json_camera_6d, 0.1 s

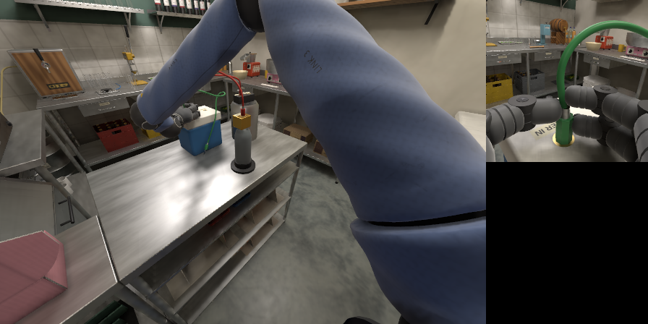R -283 -267 806, -7 -54 84, 100 -5 5, 4, tips 0 -16 157, 15 6 159, -15 15 159. Base. Camera 1343, 0 -80 -60
{"arm": {"position": [-0.283, -0.267, 0.806], "rotation": [-0.010, -0.840, -0.543, 0.998, -0.046, 0.053], "gripper": 0.004, "thumb": [0.000, -0.016, 0.157], "index": [0.015, 0.006, 0.159], "middle": [-0.015, 0.015, 0.159]}, "base": [0.000, 0.000, 0.000]}

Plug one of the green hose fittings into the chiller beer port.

{"arm": {"position": [-0.283, -0.262, 0.810], "rotation": [-0.024, -0.837, -0.547, 0.997, -0.058, 0.046], "gripper": 0.000, "thumb": [0.000, 0.001, 0.146], "index": [0.015, -0.008, 0.150], "middle": [-0.015, 0.000, 0.152]}, "base": [0.000, 0.000, 0.000]}
